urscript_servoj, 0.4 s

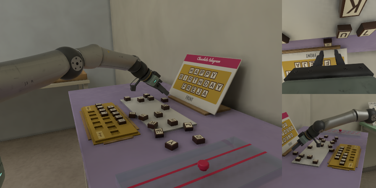R joints -37 76 -1 27 -37 44 -122, 790 441 53, 72 -1 -70, 1 100 0, 36. Torso joints 512. Camera 325 -421 322, 35 90 -27, 93 -38 -4
servoj([-0.6488, 1.3320, -0.0217, 0.4742, -0.6519, 0.7669, -2.1345])
rq_move(172)
set_torso([0.512])

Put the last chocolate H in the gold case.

servoj([-0.6525, 1.3577, -0.0355, 0.4859, -0.6608, 0.7352, -2.1010])
